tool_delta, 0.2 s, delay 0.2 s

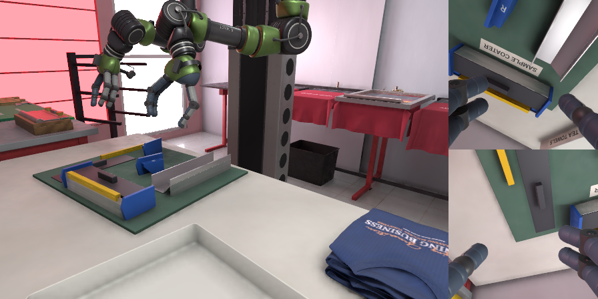R -376 150 921, -22 91 -34, 69 -10 -72, 67, tips 0 -43 146, 12 41 147, -12 41 147. L -139 153 741, -34 92 -22, 90 24 -36, 66, tips 0 43 146, 12 -41 146, -12 -41 146. Base. Camera 341, 0 31 95, 100 -1 0

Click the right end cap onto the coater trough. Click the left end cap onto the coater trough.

R540511509492490582488t500502499i500498500m500498500 L518486522511496424489t500498499i500501500m500501500 B500500500
